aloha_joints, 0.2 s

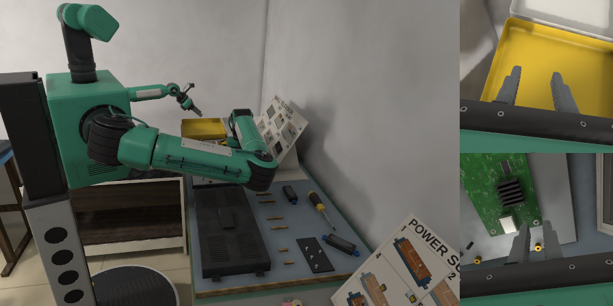R joints 74 26 -80 97 -105 94 3, 582 -67 74, 1 1 -100, 91 -41 1, 18. L joints 27 69 -26 90 -103 48 -9, 670 544 96, 68 -19 -71, -27 -96 0, 42. Torso joints 649. Base. Camera -14 -1014 684, 45 78 -45, 87 -49 3
[0.477, 1.203, -0.448, 1.569, -1.789, 0.843, -0.156, 0.38, 1.286, 0.454, -1.390, 1.691, -1.830, 1.636, 0.052, 0.16, 0.649, 0.000, 0.000, 0.000]

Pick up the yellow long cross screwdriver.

[0.477, 1.203, -0.449, 1.571, -1.792, 0.844, -0.153, 0.38, 1.302, 0.511, -1.353, 1.710, -1.799, 1.628, 0.007, 0.19, 0.649, 0.000, 0.000, 0.000]
